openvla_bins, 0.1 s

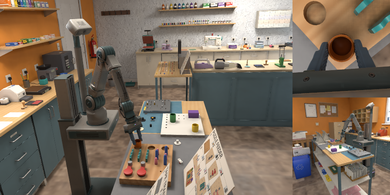R -54 268 1429, 28 95 10, -69 27 -67, 44. Base. Camera 814, -4 -94 -34

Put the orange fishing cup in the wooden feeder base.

128 128 128 128 128 128 80 128 128 128
